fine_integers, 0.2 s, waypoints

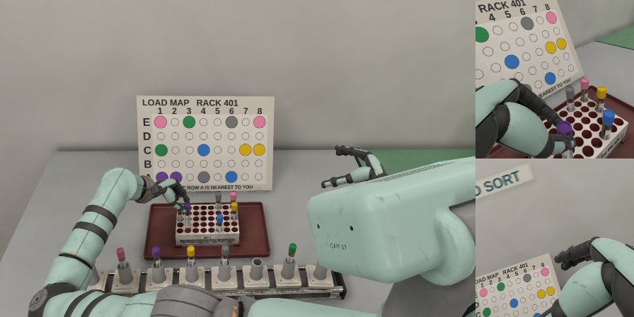R 412 46 392, 30 88 -37, 95 -26 16, 81, tips 13 -10 103, 18 89 104, 3 90 105. L 478 373 145, -3 -62 -79, -100 6 0, 5, tips 13 -27 105, 13 -50 106, 5 -38 53. Camera -219 154 883, 78 10 -62, 17 -98 5
41159,4589,39174,-16763,-14349,-12924,8060,1261,-1032,10331,1783,8897,10428,339,8961,10529,47840,37348,14511,17743,-18887,6189,470,1335,-2692,10522,1336,-5045,10615,530,-3800,5345

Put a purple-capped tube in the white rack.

41211,4587,39157,-16760,-14328,-12958,8060,1258,-1031,10331,1785,8895,10429,337,8960,10529,47828,37335,14391,17734,-18808,6151,0,1495,-3681,10272,1490,-3964,10313,529,-3800,5333
